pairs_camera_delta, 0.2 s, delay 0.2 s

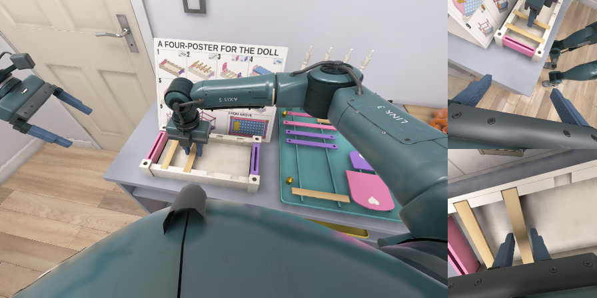R -96 8 561, 0 61 79, 99 13 -10, 29. L -379 -61 452, 57 48 67, 5 79 -61, 107. Base. Head -9 52. Camera 491, 0 -61 -79

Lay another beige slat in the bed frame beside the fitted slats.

R: position x=+2 y=-5 z=-8 rotation rx=+0.0 ry=-0.3 rz=-0.4 grip=+1 | L: position x=+0 y=+0 z=+0 | base forward=+0 left=+0 turn_left=+0.0
